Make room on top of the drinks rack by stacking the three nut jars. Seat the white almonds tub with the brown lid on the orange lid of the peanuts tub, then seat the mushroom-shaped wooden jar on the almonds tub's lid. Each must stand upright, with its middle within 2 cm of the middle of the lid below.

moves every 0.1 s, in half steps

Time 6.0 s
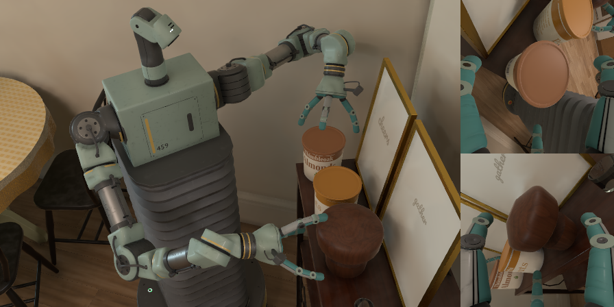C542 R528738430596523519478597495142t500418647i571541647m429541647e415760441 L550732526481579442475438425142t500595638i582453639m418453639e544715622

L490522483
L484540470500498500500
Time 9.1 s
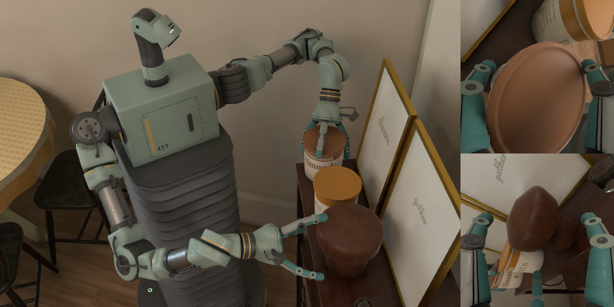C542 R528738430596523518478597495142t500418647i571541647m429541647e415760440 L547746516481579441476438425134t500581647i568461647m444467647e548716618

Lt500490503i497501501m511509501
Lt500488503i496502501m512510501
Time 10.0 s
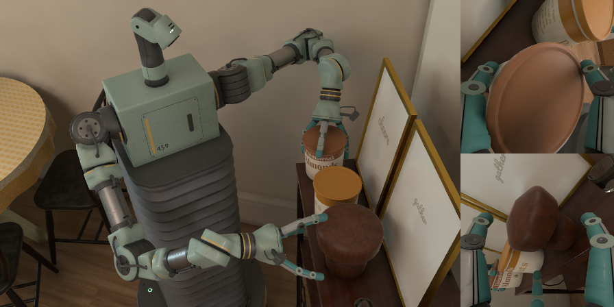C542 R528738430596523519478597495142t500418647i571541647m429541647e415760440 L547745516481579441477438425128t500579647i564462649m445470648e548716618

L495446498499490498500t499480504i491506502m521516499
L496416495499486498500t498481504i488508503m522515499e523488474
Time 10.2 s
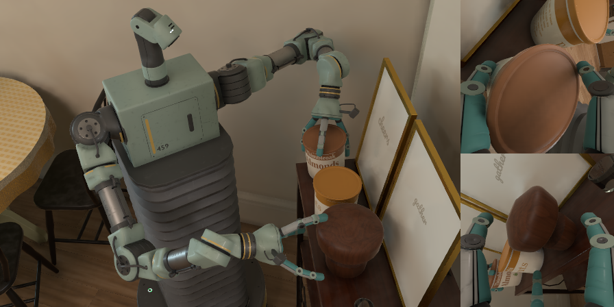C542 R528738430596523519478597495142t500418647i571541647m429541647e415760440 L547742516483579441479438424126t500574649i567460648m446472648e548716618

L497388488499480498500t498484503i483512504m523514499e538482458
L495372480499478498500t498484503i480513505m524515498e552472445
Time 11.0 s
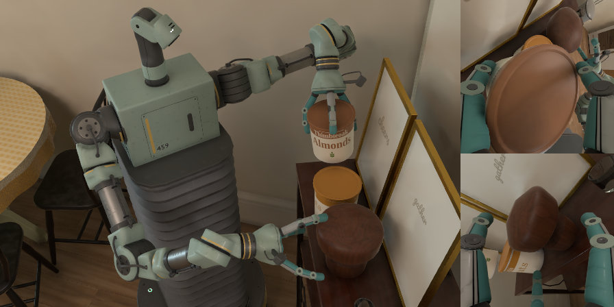C542 R528738430596523518478597495142t500418647i571541647m429541647e415760440 L548709498499579439499439421125t500574649i567461648m447472648e567702592

L501474378499476498500t498480503m529516497
L501490383499478498500t498480503
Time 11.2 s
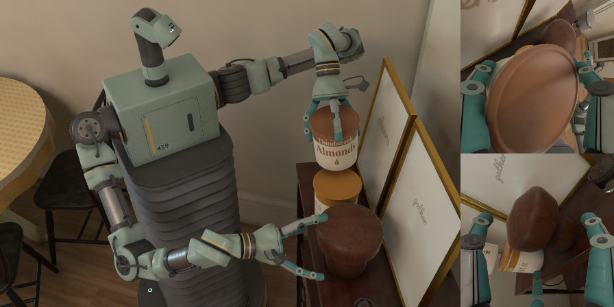C542 R528738430596523518478597495142t500418647i571541647m429541647e415760440 L548707490502579439503439421125t500574649i567461648m447472648e570697581

L501504398499480498500t498480503m530516497
L501512416497484499500t498480503m530515497
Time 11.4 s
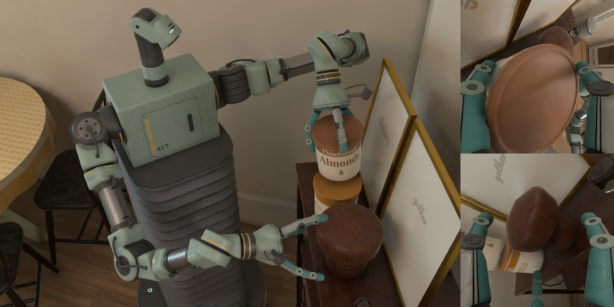C542 R528738430596523518478597495142t500418647i571541647m429541647e415760440 L549708479507579439508439421125t500574649i567461648m447471648e572695572

L498512439497488499500t498481503i475514505
L497508460499492498500t498481503
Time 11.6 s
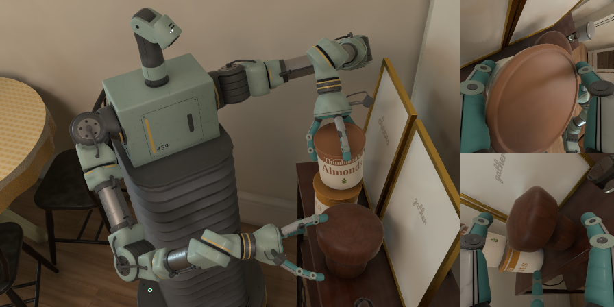C542 R528738430596523518478597495142t500418647i571541647m429541647e415760440 L549710474509579439510438422125t500574649i567461648m448471648e573694566

Lt498481503
L497498493t498481503
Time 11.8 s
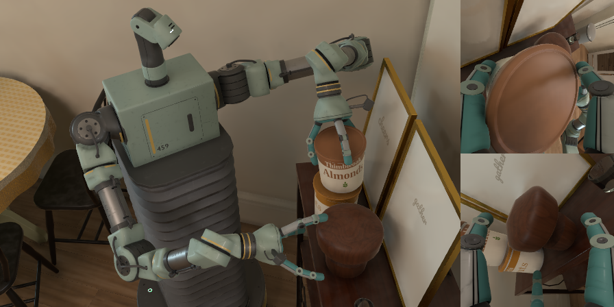C542 R528738430596523518478597495142t500418647i571541647m429541647e415760441 L549710472510579439511438422125t500574649i567461648m448471648e573694564

Lt498481503m530515497
Lt498481503
Lt498481503i474513505m531514497
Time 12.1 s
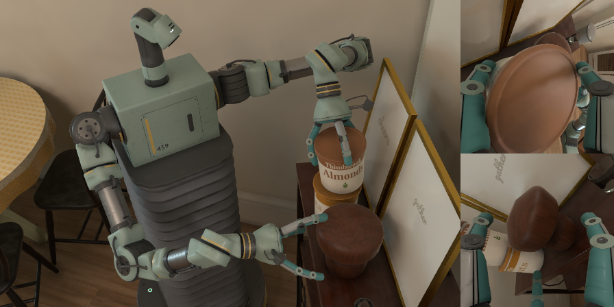C542 R528738430596523519478597495142t500418647i571541647m429541647e415760441 L549711472510579439511438422125t500574649i567461648m448471648e574694563

L496494502500500500500t498481503
L496494502499500503500t498481503
L496492500495500504500t498481503
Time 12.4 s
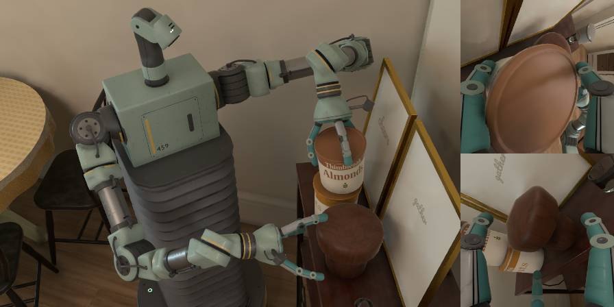C542 R528738430596523519478597495142t500418647i571541647m429541647e415760441 L549710472509579439512438422125t500573649i567461647m448471648e574694563

L496492500491500509500t498481503
L497494497488500512500t498481503
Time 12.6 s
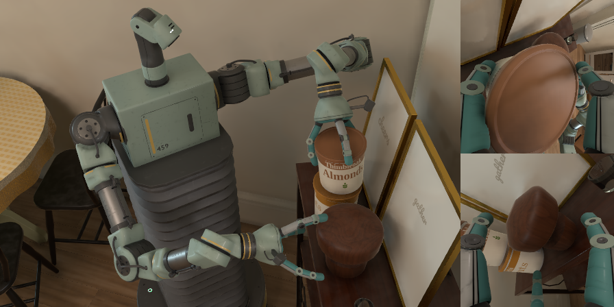C542 R528738430596523519478597495142t500418647i571541647m429541647e415760441 L549710472508578438513437423125t500573649i567461647m448471648e574695564

L497498497490500511500t498481503m532514497
L497502499493500508500t498482503i474513505
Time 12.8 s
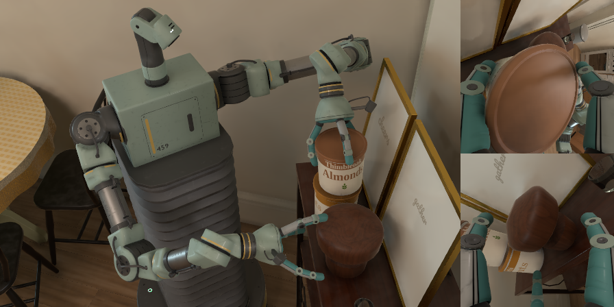C542 R528738430596523519478597495142t500418647i571541647m429541647e415760441 L549711471505576435516435426125t500573649i568461647m448471648e573696566

L496504500t498482503
L495506503t498482503i475512505
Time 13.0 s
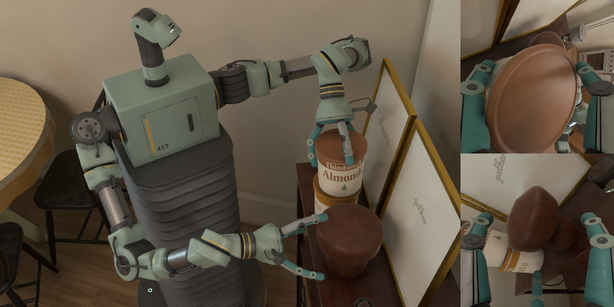C542 R528738430596523519478597495142t500418647i571541647m429541647e415760441 L549711471504575434516434427125t500573649i568461647m448471648e573697567

L495506503t499491502i487506503m516507500
L495506503501500502500t500499500i500499500m500499500
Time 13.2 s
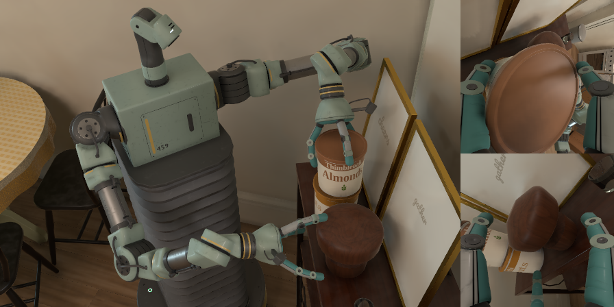C542 R528738430596523519478597495142t500418647i571541647m429541647e415760441 L549711471504575434516434427125t500574649i568461647m448471648e573697568

L496506502t500501500i501499500m499499500
Lt500502500i502498499m498498500
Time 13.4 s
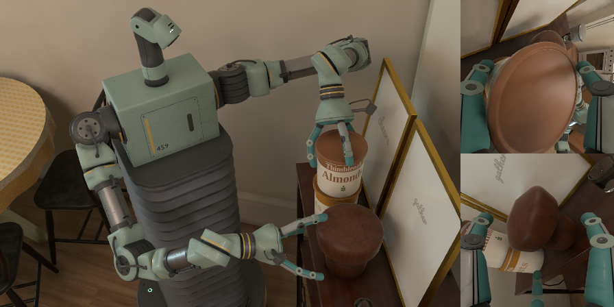C542 R528738430596523518478597495142t500418647i571541647m429541647e415760441 L549712471503575434517434427130t500576648i569460647m446470648e573697568

Lt500503500i503499499m497497500
Lt500506499i507496496m489492500
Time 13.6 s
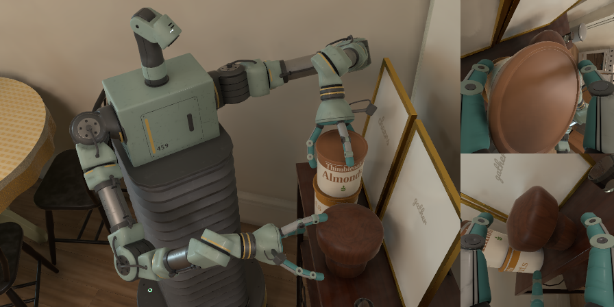C542 R528738430596523518478597495142t500418647i571541647m429541647e415760441 L549712471503575434517434427132t500578648i570459646m445469648e573697568

Lt500507498i508495495m484490499
Lt500504498
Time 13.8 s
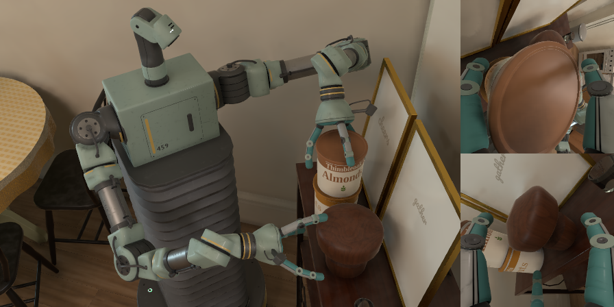C542 R528738430596523519478597495142t500418647i571541647m429541647e415760441 L549712471503575434517434426142t500583647i576456643m433461648e573697568

Lt500501499i502499499m493496498
Lt500499500i498501502
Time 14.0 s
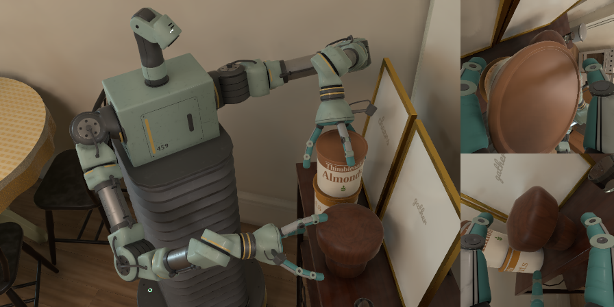C542 R528738430596523519478597495142t500418647i571541647m429541647e415760441 L549712471503575434517434426142t500583646i578455642m429459647e573697568

Lt500499500i496503503m499499499
Li495503504
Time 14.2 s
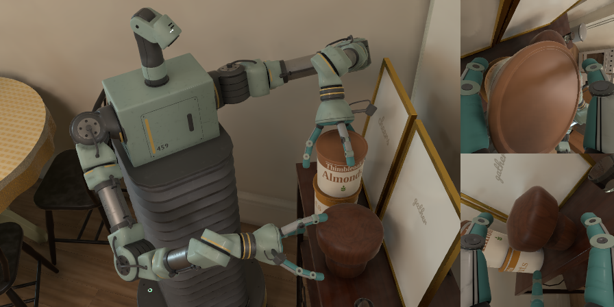C542 R528738430596523518478597495142t500418647i571541647m429541647e415760441 L549712471503575434517434426142t500583647i575457644m429459646e573697568

hold
hold
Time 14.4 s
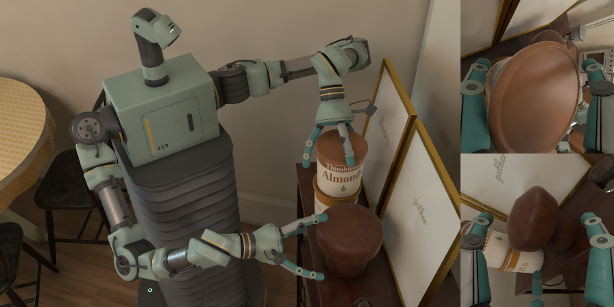C542 R528738430596523519478597495142t500418647i571541647m429541647e415760441 L549712471503575434517434426142t500583646i573458646m429459646e573697568

Li498501501
Li498501500
R498498501 Lt500504498i501499498m497498498
R512500503 L495492503t500512492i511494491m489494492
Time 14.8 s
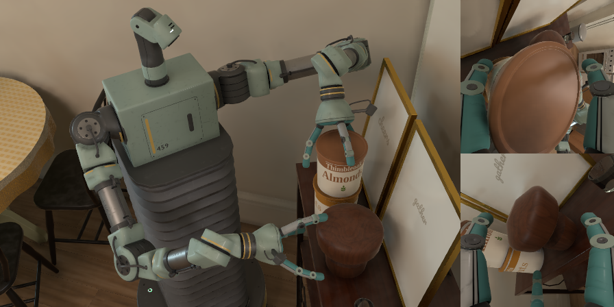C542 R528738430596523519478597495142t500418647i571541647m429541647e415760441 L549712471503575434517434427142t500583646i571459646m428458646e573697568

R530502508502500499500 L494486507i513493490m490494493
R552504513 L495474513i509495493
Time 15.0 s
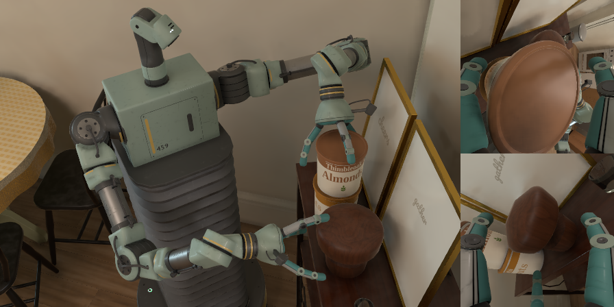C542 R530738430596523519478597496142t500418647i571541647m429541647e417760441 L549712471503575434517434426142t500592640i579454640m421454641e573697568

R565508516t500504500i497498500m503498500e562490524 L495462522i503498498
R569508516t500505500i496498500m504498500 L492452535
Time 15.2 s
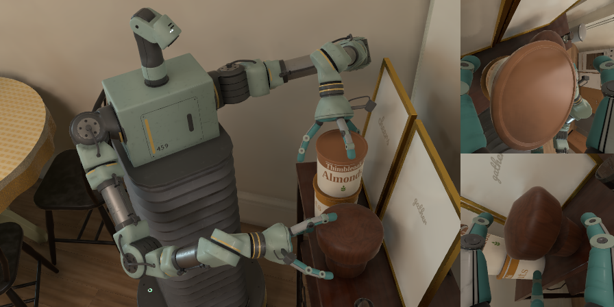C542 R534739431596522519478597496142t500418647i571541647m429541647e421759442 L548710472503575434517434426142t500594639i582452638m419453639e573697568

R564508514i496498500m504498500 L490444549499500498500
R548504513t500504500i496498500m504498500 L488444569
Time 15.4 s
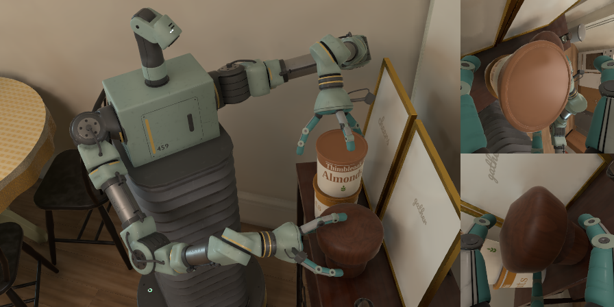C542 R541740432596522519478597496138t500423647i567539647m433539647e426758444 L548706476504575434517434427142t500595638i582452638m418453639e573696570

R533502509t500503500i496498500m503498500 L489448591498500496500
Rt500503500i497498500m503498500 L494460611497498495500
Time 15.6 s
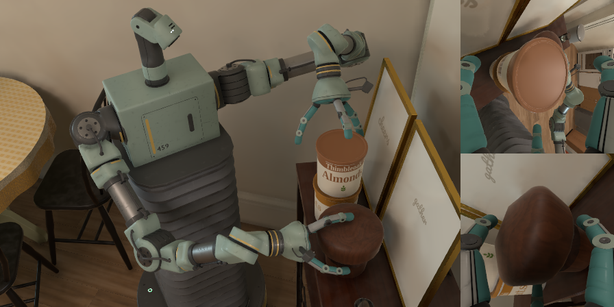C542 R545740433596522519478597496133t500425647i564537647m436537647e429757446 L548701482504574433516434427142t500595638i582452638m418453639e572695573

R506498504t500503500i497498500m503498500 L498472624497498493500
Rt500503500i497498500m503498500 L502484629496500491500
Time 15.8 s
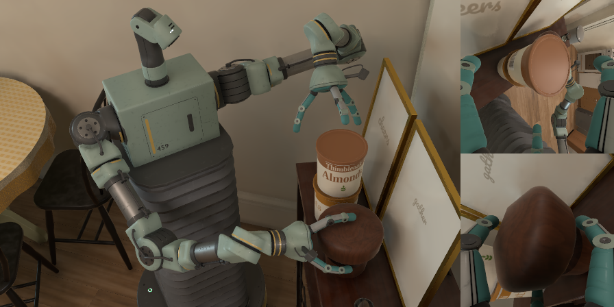C542 R546741433596522519478597496129t500427647i562536647m437536647e429757446 L548699492506574433516433428142t500595638i582452638m418453639e570697581

Rt500503500i497498500m503498500 L505490630496500491500
Rt500503500i497498500m503498500 L505494625496500491500e457550603
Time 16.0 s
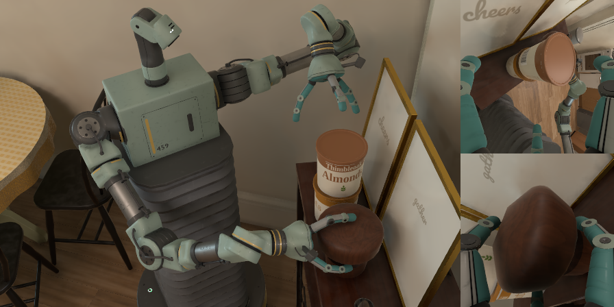C542 R546741433596522519478597496124t500429647i560535647m439535647e430757446 L548698502508572431514431429142t500595638i582452638m418453639e567700590

Rt500503500i497498500m503498500 L503496620496498491500e455552589
Rt500500499i497498500m503498500 L501496597e461546569
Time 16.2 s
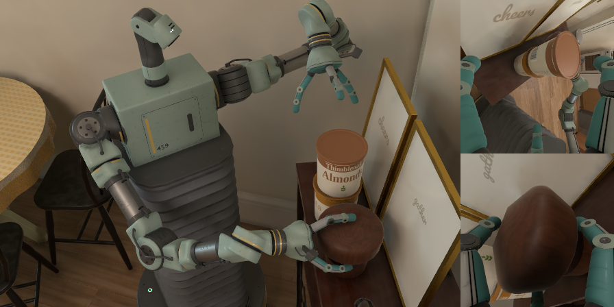C542 R546740433596522519478597496121t500430647i559534647m441534647e430757446 L549698512510571430512430430142t500595638i582452638m418453639e564704598

Rt500498500i497498500m503498500 L500496571497500495500e471534547
Ri497498499m503498499 L500496542
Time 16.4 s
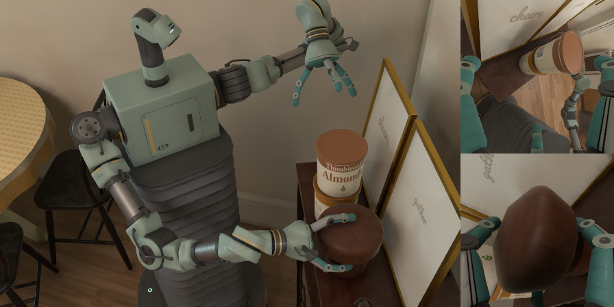C542 R546740433596522519478597496119t500429646i557533647m443533647e430757446 L549697519511570430511429431142t500595638i582452638m418453639e561708603

Ri497498499m499501499
Ri496498500m499501500
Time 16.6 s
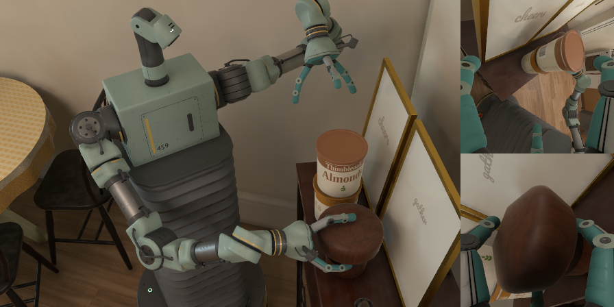C542 R546741433596522519478597496118t500428647i555532646m443533646e430757446 L549698521511570430511429431142t500595638i582452638m418453639e560709604

Rt500502500i499500500m501499500
Rt500512501i488493501m514492501
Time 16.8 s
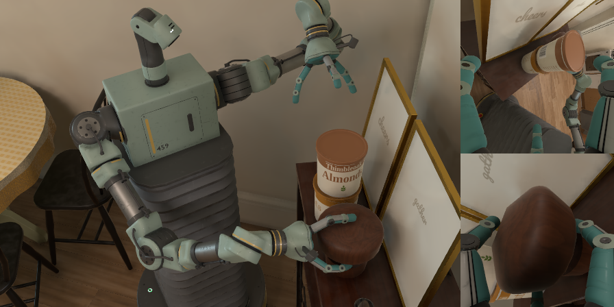C542 R546741433596522519478597496118t500429647i554531646m442533646e430757446 L550698521511570430511429431142t500595638i582452638m418453639e560709604

Rt500522501i477486499m526485500
Rt500528500i468481496m533481497
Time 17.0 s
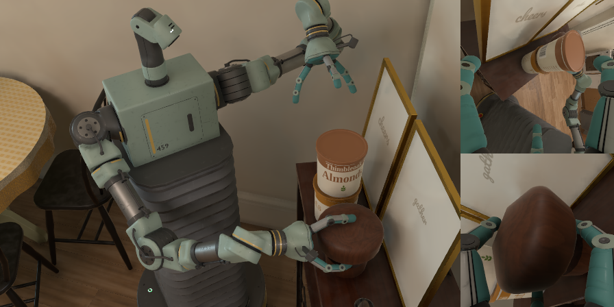C542 R546741433596522519478597496113t500431647i552531647m445532647e430757446 L550698521511570430511429431142t500595638i582452638m418453639e560709605

hold
Rm530480497
Ri472480496
Rm529479497
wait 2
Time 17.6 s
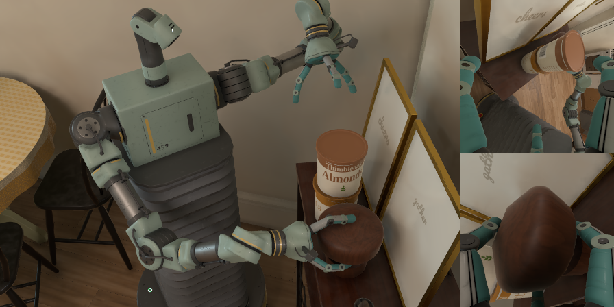C542 R546741433596522519478597496110t500432647i550531647m447533647e430757446 L550698521511570430511429431142t500595638i582452638m418453639e560709605

hold
hold
R495494503i473479496m528478497
R495492503
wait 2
R495482498
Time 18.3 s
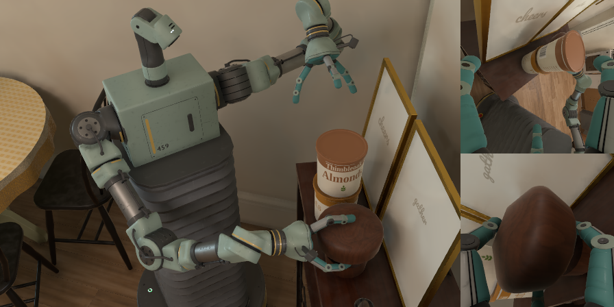C542 R546741433596522519478597496110t500432647i550531647m447533647e429757446 L550698521511570430511429431142t500595638i582452638m418453639e560709605

R492466493i473478496m528477497
R489438485
